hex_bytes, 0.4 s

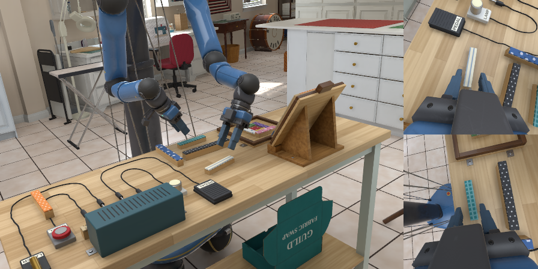R -116 509 1370, 43 84 31, 58 0 -82, 41. L 45 509 1193, -42 81 -41, -70 0 72, 41. Camera 585, -3 36 93, 100 8 0

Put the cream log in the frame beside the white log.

7FF8018008008008009018717F49F07EC7FF81A901
